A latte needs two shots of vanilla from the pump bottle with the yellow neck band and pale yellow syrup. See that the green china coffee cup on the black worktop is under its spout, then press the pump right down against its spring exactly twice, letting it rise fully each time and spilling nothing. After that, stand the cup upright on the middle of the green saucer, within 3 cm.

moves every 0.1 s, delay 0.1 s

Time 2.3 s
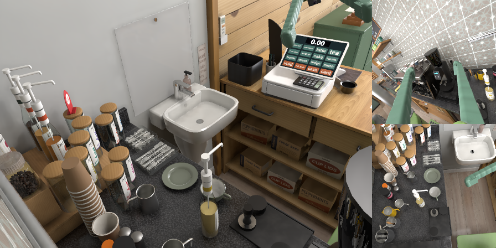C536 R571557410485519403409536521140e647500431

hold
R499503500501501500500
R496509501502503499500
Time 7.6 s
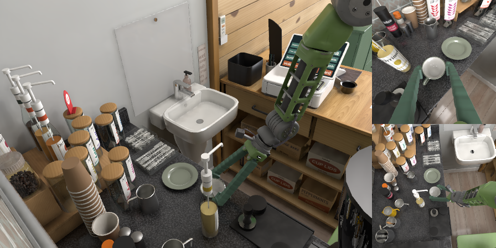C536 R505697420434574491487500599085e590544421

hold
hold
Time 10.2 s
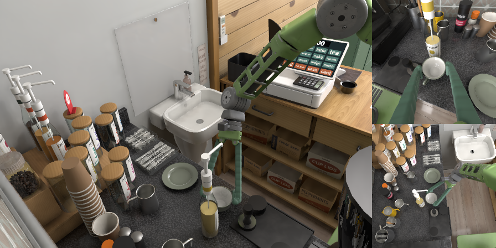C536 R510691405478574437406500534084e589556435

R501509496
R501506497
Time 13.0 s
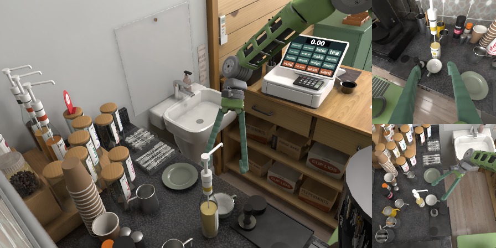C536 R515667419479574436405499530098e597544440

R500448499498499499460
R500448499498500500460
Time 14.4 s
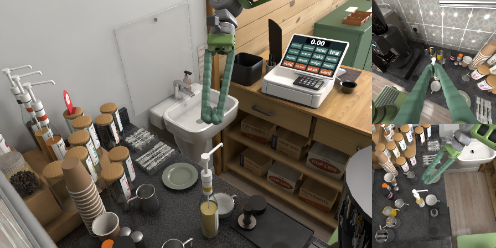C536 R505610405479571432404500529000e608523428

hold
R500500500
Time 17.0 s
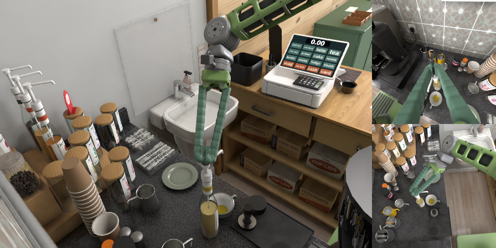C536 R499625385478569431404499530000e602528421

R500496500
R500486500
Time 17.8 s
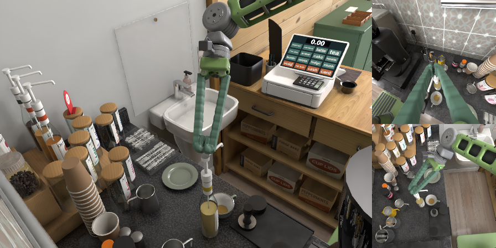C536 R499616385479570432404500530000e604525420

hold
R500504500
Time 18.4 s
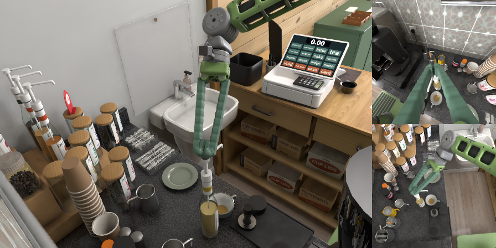C536 R499620385479570432404500529000e603526420

R500519500
R500521500
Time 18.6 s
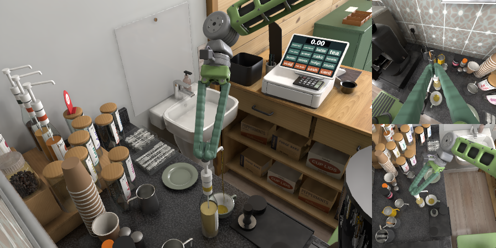C536 R499622385479570432404499529000e603527420

R500522500
R500522500
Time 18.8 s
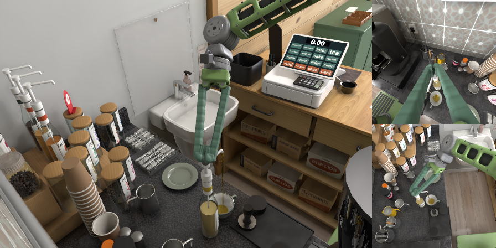C536 R499625385478570432404499529000e602528420

R500523500
R500524500
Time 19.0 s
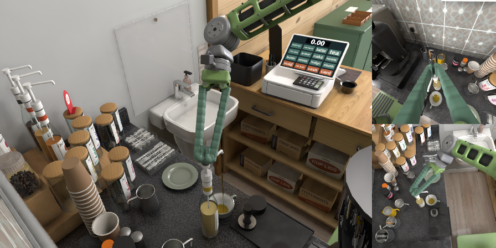C536 R499625385478569431404499529000e601528421

hold
hold
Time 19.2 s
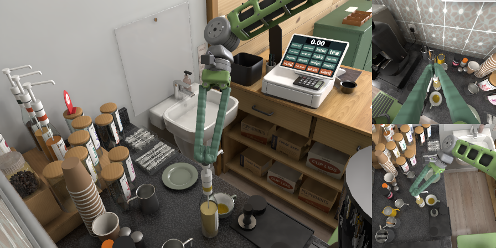C536 R499625385478569431404499530000e601528421

hold
R500518500
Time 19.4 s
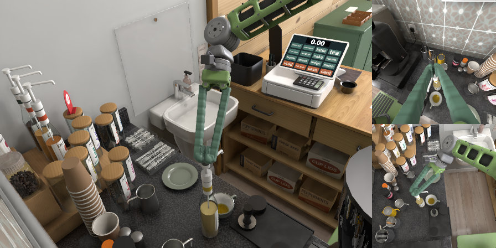C536 R499625385478569431404499530000e601528421

R500510500
R500497499
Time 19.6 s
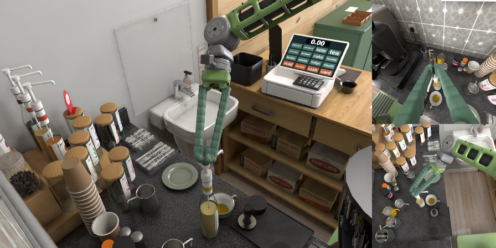C536 R499625385478570432404499530000e602528421

R500482499
R500473501
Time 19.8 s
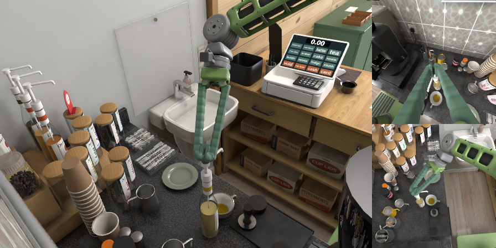C536 R499620385479570432405500530000e603526420

R502471504500500500510
R507475516500500500510
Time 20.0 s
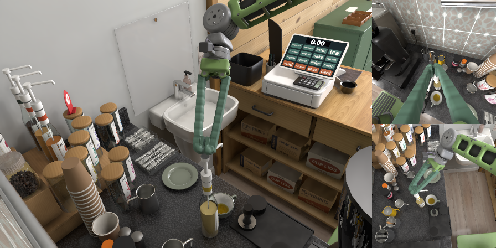C536 R499616386479570432405500530000e604525420

R514482529500500500522
R517491540
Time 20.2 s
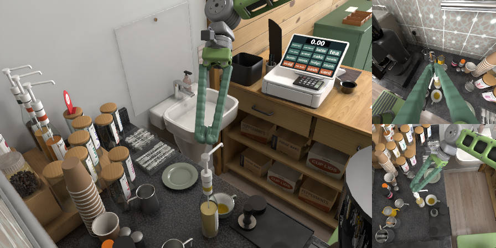C536 R501611390478571433405499530000e607523421

R520499546499500499536
R521504548
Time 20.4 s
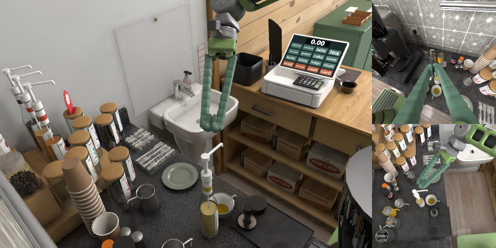C536 R507610402478570432405500530000e611520426

R520510546500499500540
R516525536501499500540
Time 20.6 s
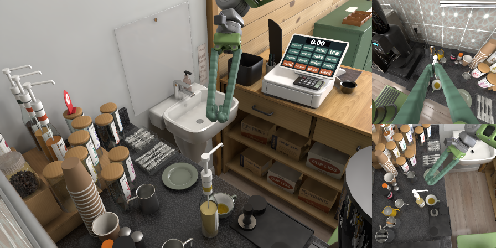C536 R511611410478570432405500530005e612520429

R510540524502500499540
R505549511502500499540
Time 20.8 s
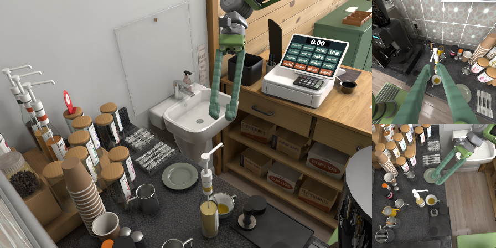C536 R514617417478570432405499530022e612522433

R502553503502500499540
R500554500502500499540
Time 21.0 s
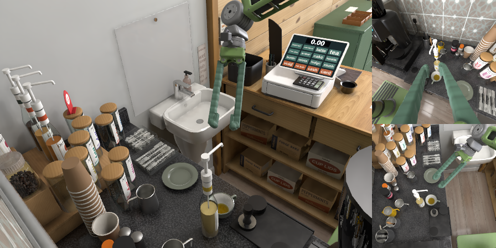C536 R515629419479571433405500530040e610525436

R499554500502500499540
R499553500503500500538
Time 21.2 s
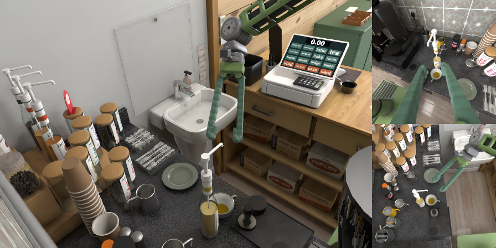C536 R515641419480572433405500530058e606530437

R500553500503500500540
R501553500502501500535
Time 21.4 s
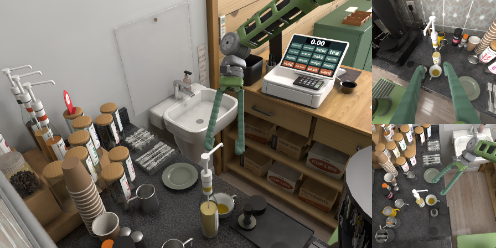C536 R515655419480573435404500529080e601538439

R500552499502501500500
R499548498
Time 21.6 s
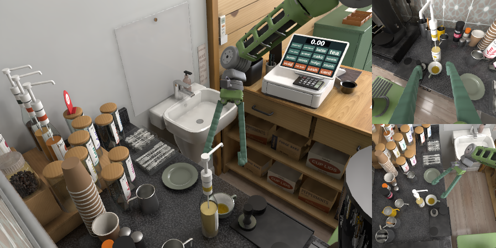C536 R515667419480574435405500530098e598543440

R499543496
R499531497
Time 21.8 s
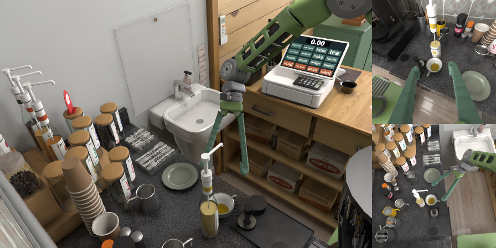C536 R515675418480574436405500530106e596547441

R499518498
R499508499
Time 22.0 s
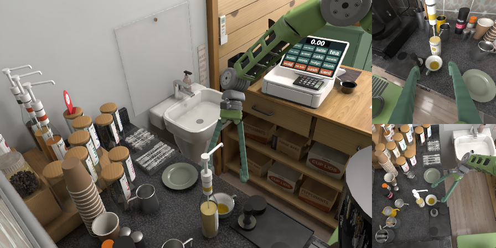C536 R514681417480574436405500530106e593552441

hold
R500500500
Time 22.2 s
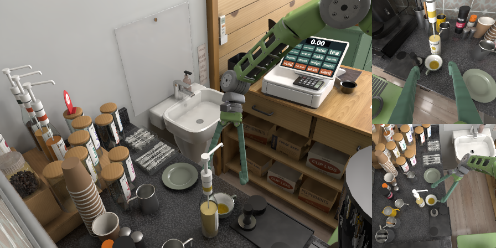C536 R514682417480574436405500530106e593553441

hold
R500500499
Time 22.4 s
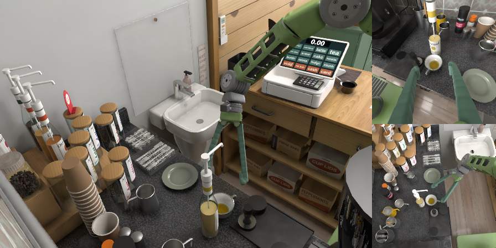C536 R514682417480574436405500530106e593552441

R499505496
R497511491500500500496
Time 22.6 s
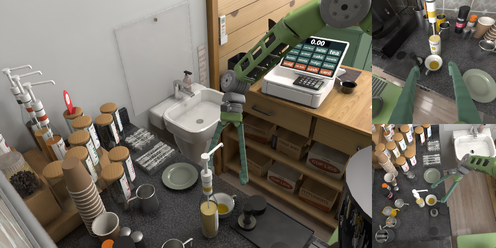C536 R514682417480574436405500530106e593552441

R495518484
R494523480500500500495
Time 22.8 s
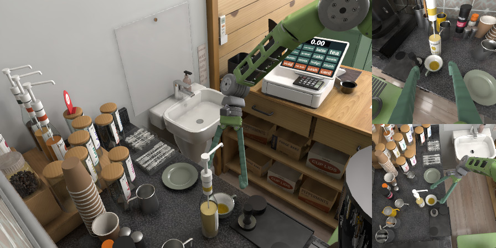C536 R513685414480574436405500530106e592554440

R494524479
R494520482
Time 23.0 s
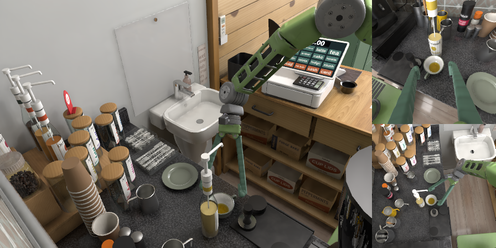C536 R512690410480574436404500529104e590557438

R496515486
R497512490
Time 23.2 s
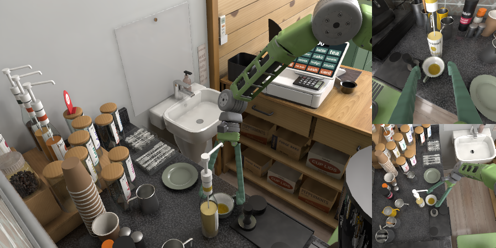C536 R511695406480574436404500530101e587561436

hold
R499502499
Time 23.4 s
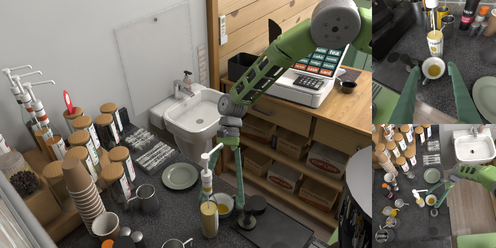C536 R510697404480574436405500530101e586563435

hold
R501500499500500500473
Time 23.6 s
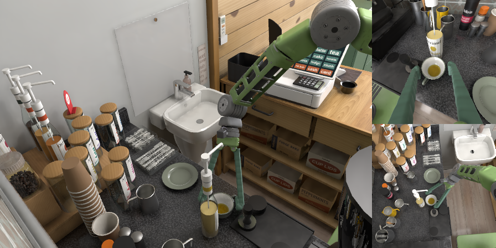C536 R510697404480574436405500530101e586563435

hold
hold
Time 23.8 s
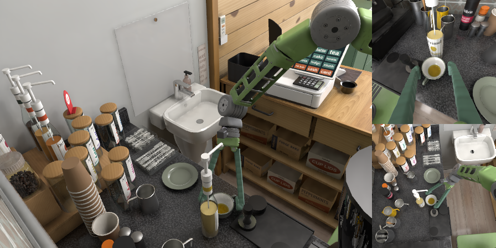C536 R510697404480574436405500530101e586563435

hold
hold
